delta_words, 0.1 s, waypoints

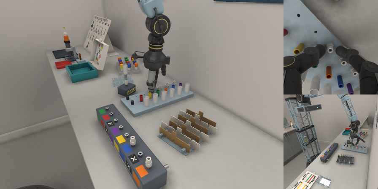R 44 384 745, -5 100 5, 28 -4 96, 19, tips 0 -23 176, 30 124 157, 0 20 178, -30 125 157. Base. Camera 434, -1 50 87, 100 2 0

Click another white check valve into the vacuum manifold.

R down 4 tipaway 0 open 1t500500500i500500500m500499500r500500501 B500500500
